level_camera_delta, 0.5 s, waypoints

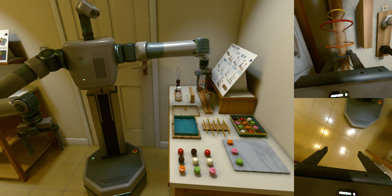R -516 557 602, 0 100 0, 98 0 18, 128. L 430 578 1291, 0 100 0, -99 0 12, 52. Base. Camera 635, -3 45 89, 100 6 0

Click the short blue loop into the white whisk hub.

R499500500500500500500 L499428499500500500490 B500500500
